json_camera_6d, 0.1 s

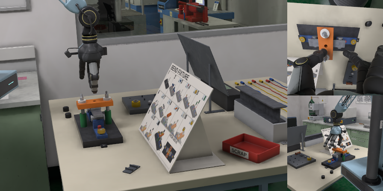R -204 -41 1854, 4 96 27, -24 -26 94, 50, tips 0 -37 176, 30 124 157, 0 35 178, -30 124 157. Base. Camera 642, -4 -96 -27
{"arm": {"position": [-0.204, -0.041, 1.854], "rotation": [-0.970, 0.104, -0.221, -0.241, -0.256, 0.936], "gripper": 0.050, "thumb": [0.000, -0.037, 0.176], "index": [0.030, 0.124, 0.157], "middle": [0.000, 0.035, 0.178], "ring": [-0.030, 0.124, 0.157]}, "base": [0.000, 0.000, 0.000]}

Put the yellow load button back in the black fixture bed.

{"arm": {"position": [-0.163, -0.040, 1.909], "rotation": [-0.969, 0.107, -0.222, -0.242, -0.256, 0.936], "gripper": 0.050, "thumb": [0.000, -0.038, 0.176], "index": [0.030, 0.125, 0.157], "middle": [0.000, 0.036, 0.178], "ring": [-0.030, 0.124, 0.157]}, "base": [0.000, 0.000, 0.000]}
